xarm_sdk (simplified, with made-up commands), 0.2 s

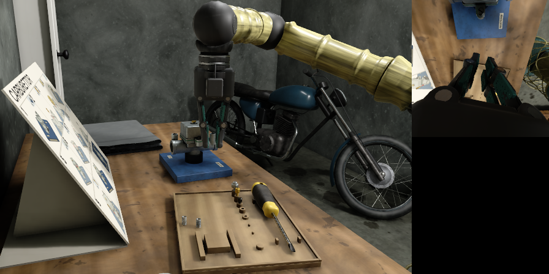R 672 -94 942, 1 0 -100, -100 5 -1, 16. Camera 746 655 1164, -8 -96 -28, -100 8 1
arm.set_servo_cartesian([672.1, -93.5, 941.9, -179.6, 0.2, -92.7])
arm.set_gripper_position(122)

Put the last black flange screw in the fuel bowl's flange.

arm.set_servo_cartesian([652.6, -43.9, 920.1, -179.6, 0.2, -87.6])
arm.set_gripper_position(140)
